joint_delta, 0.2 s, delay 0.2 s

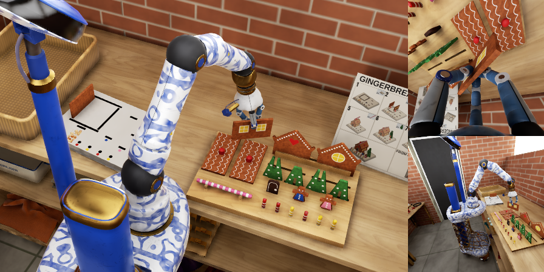R joints 19 24 2 108 -15 41 -37, 499 -179 995, 9 -19 -98, 87 50 -2, 4, tips 0 -14 147, 4 5 146, -9 5 144. Torso joints 576. Base. Camera -738 -435 2216, 66 22 -72, 35 -94 3

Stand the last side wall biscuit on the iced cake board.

R408470537566471479543496t500513494i493488494m505495497
